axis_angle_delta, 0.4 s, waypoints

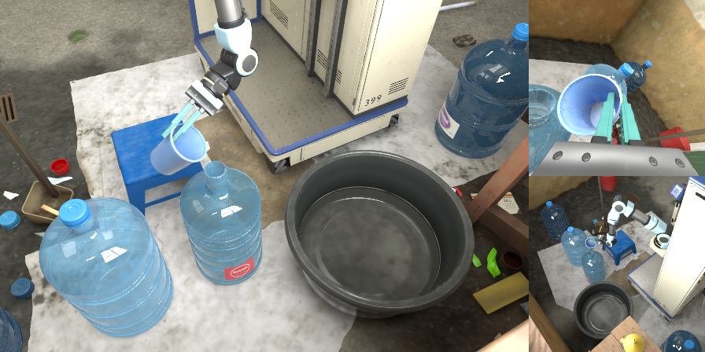R 516 -633 543, 28 -88 -39, -64 -48 60, 10. Camera 1199 -730 1241, -55 27 -79, 45 89 -1

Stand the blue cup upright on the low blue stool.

position: -1.4 -0.6 0.3; rotation: 0.83 -0.55 0.00 8.2; gripper: 0.7
